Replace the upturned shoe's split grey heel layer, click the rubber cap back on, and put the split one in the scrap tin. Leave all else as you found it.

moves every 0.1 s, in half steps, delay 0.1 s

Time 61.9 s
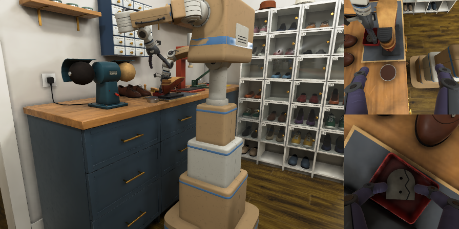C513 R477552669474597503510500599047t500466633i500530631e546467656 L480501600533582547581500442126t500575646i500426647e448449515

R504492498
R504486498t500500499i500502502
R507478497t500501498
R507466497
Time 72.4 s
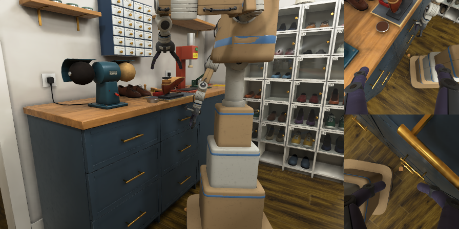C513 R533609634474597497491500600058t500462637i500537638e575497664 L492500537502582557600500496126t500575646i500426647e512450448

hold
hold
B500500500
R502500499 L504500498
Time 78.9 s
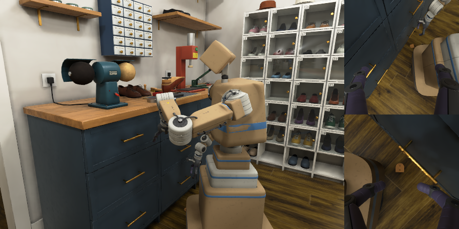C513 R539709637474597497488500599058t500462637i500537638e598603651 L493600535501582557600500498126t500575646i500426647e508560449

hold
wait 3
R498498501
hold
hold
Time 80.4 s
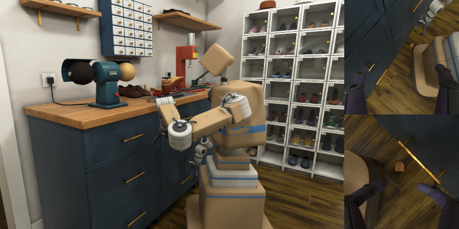C513 R539715637475597497488500599058t500462637i500537638e600607646 L493607535501582557600500498126t500575646i500426647e508565449

R501540502e504546477 L502540499500500500500e493544499
R503542501e502546480 L502540499e493544499
R502540499e501544480 L500538500e493542499
R500536500e501542482 L500536500e493540499
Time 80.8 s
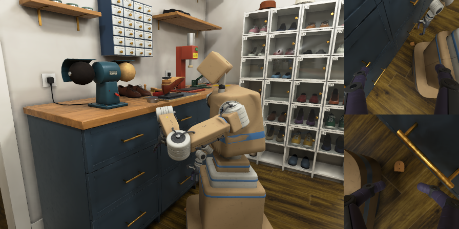C513 R540725637475597497488500599058t500462637i500537638e601618641 L493617535502582557600499498126t500575646i500426647e506575448

R499536498e499542483 L502536499e493542499
R500536500e499542483 L502536499e493542499
R498536501e501542480 L499536498e493542499
R498534501e499544477 L500540500501500497500e493546499
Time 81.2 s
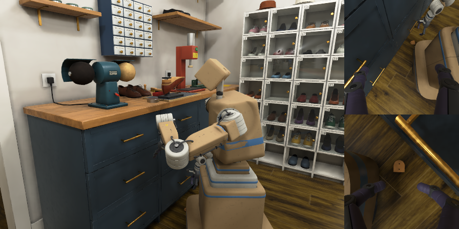C513 R540734637475597497488500599058t500462637i500537638e601627637 L492626535501582557600500498126t500575646i500426647e505584448

R497526499e504540477 L502536499e491542499
R496514500e505530476 L502520499e492528501
Re501514482
hold
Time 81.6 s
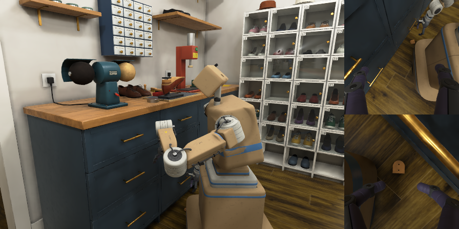C513 R539739637475597497488500599058t500462637i500537638e602635632 L492632535502582558600498498126t500575646i500426647e503592448

hold
hold
L502500499
R502502499 L502504499
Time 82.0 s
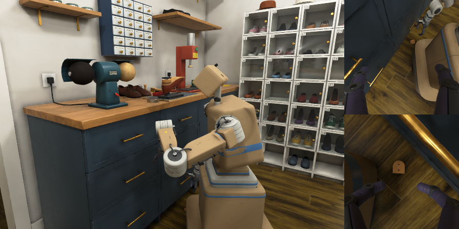C513 R539739637474597497488500599058t500462637i500537638e602636631 L492632535502582558600498498126t500575646i500426647e503592448

R504512500e498516486 L502514499499502498500e498518501
R504528500e499532477 L500532500e494536500
R504542498e495544476 L500550500500500496500e495552498
R502550499500500500500e489546479 L504566498501500493500e499564498
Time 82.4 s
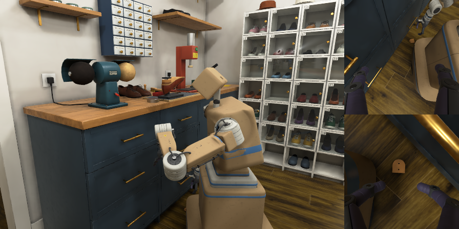C513 R539744637475597497488500599058t500462637i500537638e602639629 L492638535504582557600497497126t500575646i500426647e503596448

R502548499e489544483 L506568498500500494500e499564498
R502542499e493542488 L504558500500500494500e496556500
R500536500e496540491 L504552500500500494500e494554500
R500538500e495540489 L504554500500500494500e496556500
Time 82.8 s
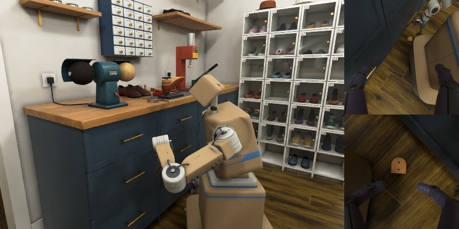C513 R540755637475597497488500599058t500462637i500537638e600651624 L493653534509581557600491497126t500575646i500426647e502612448

R502538499e494540490 L504554500500500496500e496556500
R500538500e494540490 L506556500500500494500e496556500
R498536501e494540490 L506552500500500494500e496556500
R496534500e493540488 L506548500500500494500e494554500
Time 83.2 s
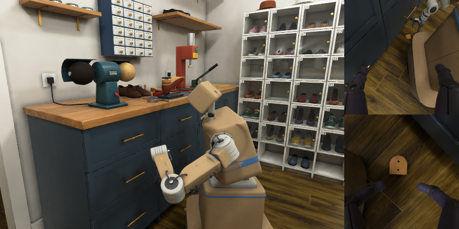C513 R540763637475597497488500599058t500462637i500537638e599657623 L494665534512581557599487497126t500575646i500426647e501621448

R496526500e498538486 L504540500500500496500e492548501
R494510500501500502500e499524487 L502520499e494526500
Re499510492
hold
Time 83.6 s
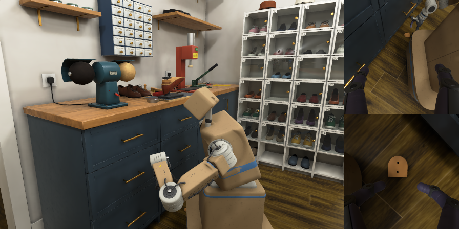C513 R539767637474597497488499599058t500462637i500537638e599664620 L495671534514581558599484497126t500575646i500426647e500631448

hold
R495508498500500504500
R489518494497500510500
R480532489498500516500
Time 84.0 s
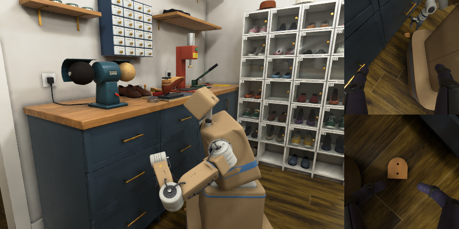C513 R538769636472596497488500599058t500462637i500537638e598665619 L495671534514580558599484497126t500575646i500426647e500630447

R473546487496500521500
R475548486498500520500
R480544489498500516500
R489534494497500510500
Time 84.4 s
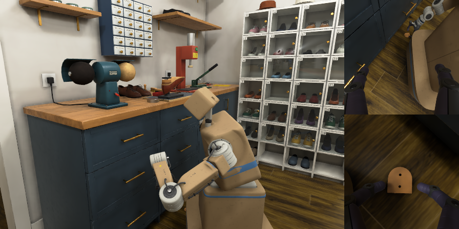C513 R532778634459591495488500599058t500462637i500537638e591668621 L495671534514580558599484497126t500575646i500426647e500631447

R497524499
R500512500
hold
hold
Rt500503498i500495493
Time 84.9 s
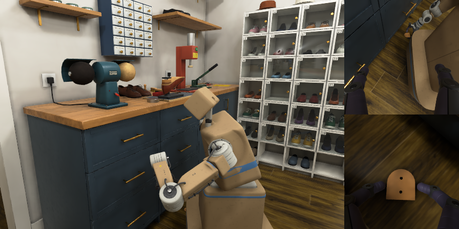C513 R531782633456590494488501599058t500462637i500537637e585670623 L495672534514580558599484497126t500575646i500426647e500631447

Rt500506494
hold
Ri500496498
Rt500500503
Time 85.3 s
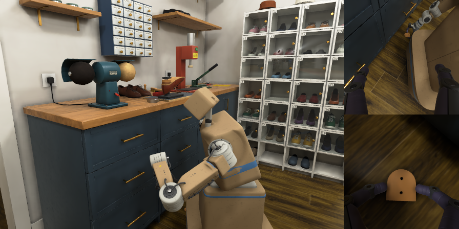C513 R531783633457590494488501599049t500467632i500532631e584671623 L495672534514580558599484497126t500575646i500426647e500631447

Rt500500504i500494499
Rt500501503i500494498
Rt500504498
Rt500505497i500494499
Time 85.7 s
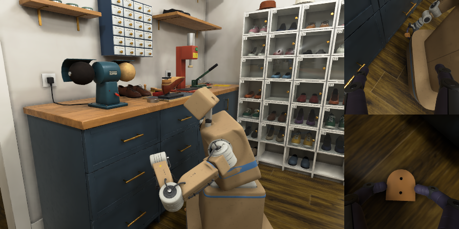C513 R531783633456590494488501599048t500465635i500530630e584671623 L495672534514580558599484497126t500575646i500426647e500631447

Rt500506497
Rt500506497i500493498
R502498499i500491498
R502492499
R503482501
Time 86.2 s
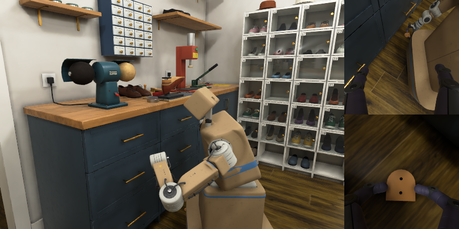C513 R531783633457590494488501599046t500467632i500530630e584671623 L495672534514580558599484497126t500575646i500426647e500631447

R506472504t500507498i500489497
R512466508
R523462514t500508497i500488496
R531460518t500509496i500487495
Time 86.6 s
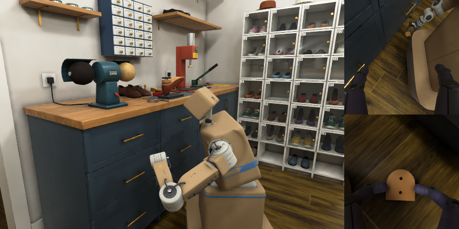C513 R533778634457590494488501599046t500467632i500529631e590669622 L495672534514580558599484497126t500575646i500426647e500631447

R528464516
R519474509501500502500t500510496i500485494
R510486504
Rt500511495i500483493
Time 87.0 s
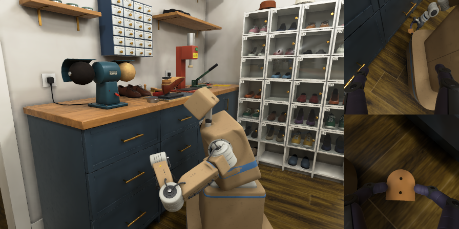C513 R538771637457590494488500599046t500467632i500529631e598664622 L495672534514580558599484497126t500575646i500426647e500631447

hold
hold
R500496500 L502496499
R498492501e498494501 L502490499e501492502
R498486501e498488501 L500482500e503484503
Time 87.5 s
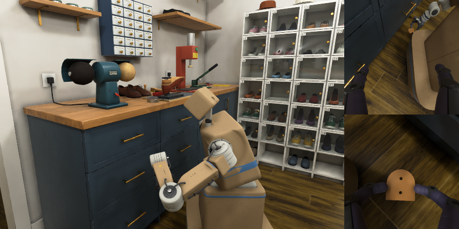C513 R538770637456590494488500599046t500467632i500529631e599664622 L495671534514581558599484497126t500575646i500426647e500631447

R498478501e497482499 L501476502e503478503
R500472500e499478498 L501472502e505472502
R499466498e500472500 L502466499e507466501
R497460499e502466499 L502458499e510460503
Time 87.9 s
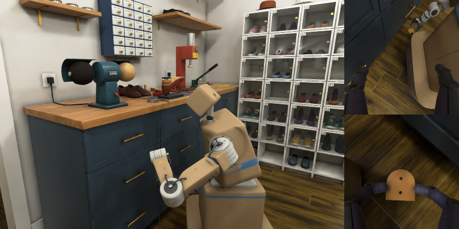C513 R538765637456590494488500599046t500467632i500529631e599660621 L495666534514580558599484497126t500575646i500426647e500626448

R498454501501500502500e504462498 L502454499e508456503
R500450500e507460497 L500450500e506452504
R500446500e507460497 L500446500501500502500e506450504
R500450500e506460498 L502450499e506452504
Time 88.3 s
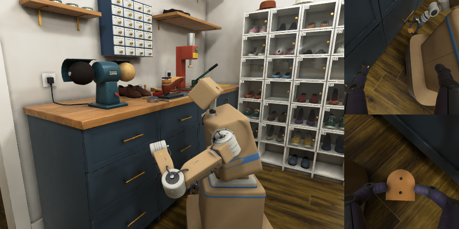C513 R537754637456589495488500599046t500467632i500529631e601650621 L494654534514580558599485497126t500575646i500426647e502613448

R500456500e500462500 L502456499e508456503
R500458500e500462500 L503456501e506456504
R502458499e502462499 L501456502e506456504
R502456499e502462499 L500456500e506454504
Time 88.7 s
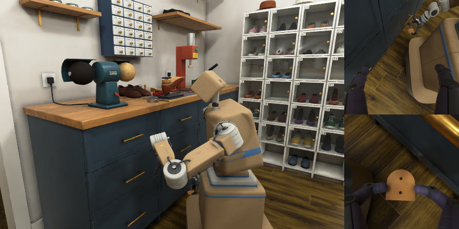C513 R537746637455589495488500599046t500467632i500529631e601643620 L495646534514580558599485497126t500575646i500426647e504606449

R500454500e502460499 L502454499e506454504
R500456500e500462500 L502456499e508456503
R500456500e500462500 L502456499e506456504
R500458500e500462500 L502458499e506456504
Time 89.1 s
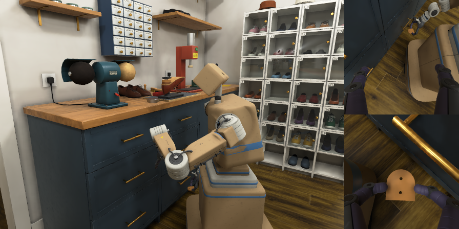C513 R537736637456589495488500599046t500467632i500529631e602635620 L494637534514580558599485497126t500575646i500426647e505596449

R501460502e501462502 L502460499e506458504
R503458501e501462502 L502458499e506458504
R502454499e502460499 L502454499e506454504
R500456500e499462498 L502456499e506454504
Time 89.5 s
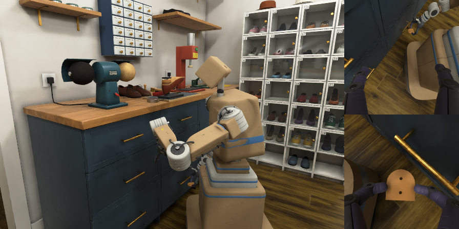C513 R537727637455589495488500599046t500467632i500529631e603626620 L495628534514580558599485497126t500575646i500426647e507587450

R500454500e500460500 L502456499e504454505
R502456499e500460500 L502456499e504454505
R500454500e502460499 L502454499e504454505
R500454500e500460500 L501454502e504454505
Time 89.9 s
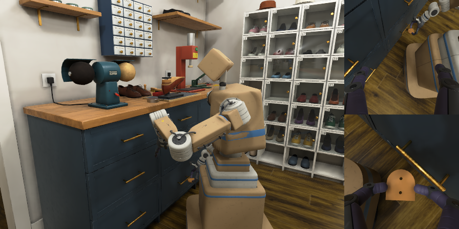C513 R537718637456589495488500599046t500467632i500529631e603617620 L495619534514580558599485497126t500575646i500426647e508577450

R502460499e498462501 L503458501e504456505
R502458499e500462500 L502456499e504456505
R502456499e500460500 L502456499e504456505
R502454499e500458500 L502456499e504454505
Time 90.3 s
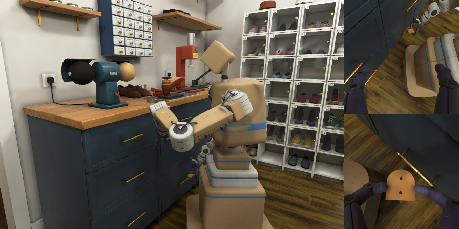C513 R537709637455589495488500599046t500467632i500529631e604609620 L495609534514580558599485497126t500575646i500426647e509567451

R502454499e500460500 L502456499e504456505
R500452500e502458499 L502452499e504452505
R502456499e500460500 L502456499e502454504
R502456499e500460500 L502456499e502456506
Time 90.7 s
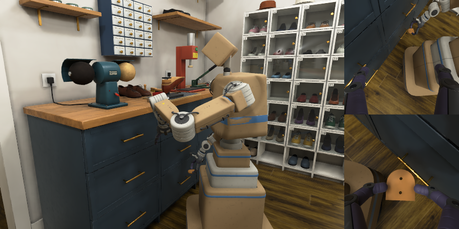C513 R538699637455589495488500599046t500467632i500529631e604599620 L495600534514580558599485497126t500575646i500426647e511557451

R502456499e497460499 L502456499e502456506
R503456501499500498500e497460499 L502454499e502454504
R503458501e498462501 L502458499500500500500e502456504
R500456500e500460500 L502458499e502456504
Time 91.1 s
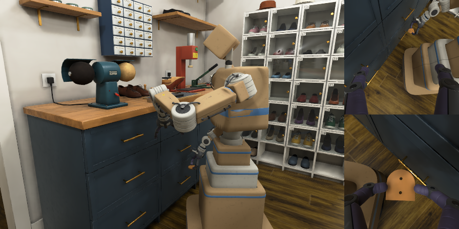C513 R538690637456590494488500599046t500467632i500529631e604590619 L495591534514580558599485497126t500575646i500426647e512548452

R502458499e500460500 L502458499e502458504
R502456499e500460500 L502456499e502456506
R502456499e499460498 L503456501e502456504
R502456499t500511496i500482492e499460498 L503456501e502456504
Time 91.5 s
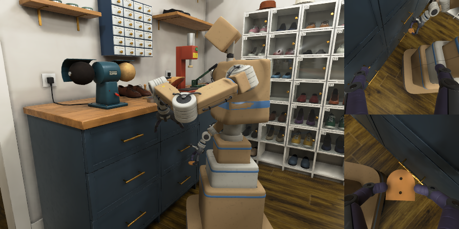C513 R538680637456590494488500599046t500467632i500529631e605579619 L495581534514580558599485497126t500575646i500426647e513536452

R502460499e498462501 L502460499e502460504
R503464501e496462502 L502464499e502460504
R503470501e490464502 L502470499499500498500e503464503
R500474500e492472501 L502476499e503472503
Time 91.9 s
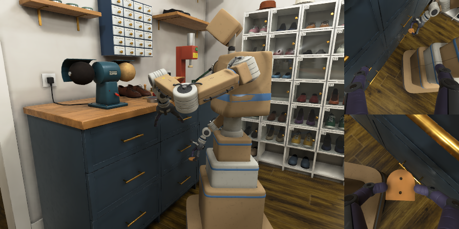C513 R538674637456590494488500599046t500467632i500529631e604573619 L495574534514580558599484497126t500575646i500426647e513529452

R500482500e496482500 L502482499e501482502
R500488500e499492498 L502488499e500490500
hold
R502496499
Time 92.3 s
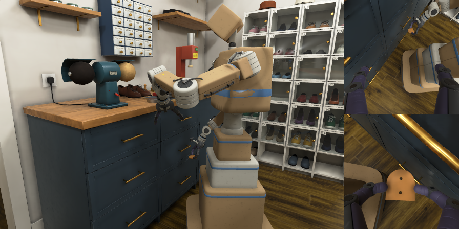C513 R538671637456590494488500599046t500467632i500529631e603569619 L495572534515581557599484497126t500575646i500426647e514525453

hold
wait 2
R500492500 L502492499
R500484500e497488499 L502484499e500488500
R500474500e497476499 L502474499e503476501
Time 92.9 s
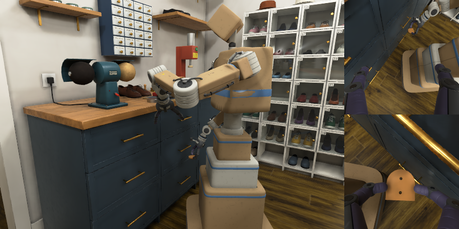C513 R538669637456590494488500599046t500467632i500529631e604568619 L495570534515581557599484497126t500575646i500426647e513524453

R500466500e496468500 L503466501e503466501
R500458500e499462498 L503458501e501460502
R500450500e502458495 L502448499e501454502
R502446499e506458493 L502446499e501452502
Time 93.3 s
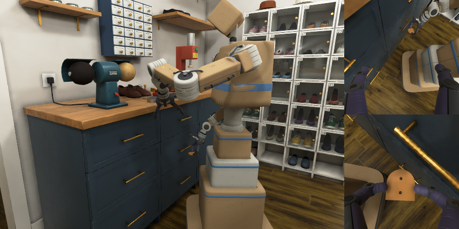C513 R538662637456590494488500599046t500467632i500529631e604562619 L495563534515581557599484497126t500575646i500426647e514518453

R502450499e503458497 L502450499e501454502
R500452500e502458499 L502452499e501456502
R500458500e498460501 L503458501e503460501
R503458501e497460499 L503458501e503460501
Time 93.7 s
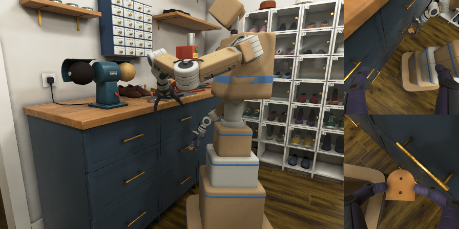C513 R538652637456590494488500599046t500467632i500529631e605553618 L495553534515581557599484497126t500575646i500426647e514508453

R503456501e497458499 L502456499e502456499
R502454499e499458498 L502454499e500454500
R502456499e498460501 L502456499e501458502
R500456500e498460501 L502456499e501460502
